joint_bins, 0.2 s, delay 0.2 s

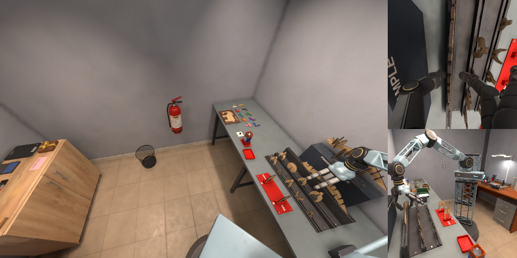R joints 42 63 35 77 -36 56 -135, 791 -280 130, -6 5 -100, -71 70 8, 31, tips 0 -28 176, 30 125 156, 0 26 178, -30 125 157. Torso joints 680. Base. Camera 8 248 979, 59 39 -71, 55 -83 0

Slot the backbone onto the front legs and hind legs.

128 128 128 128 128 129 128 35 128 131 128 128 128 128 128 124 128 128 128 128 128 128 128 128
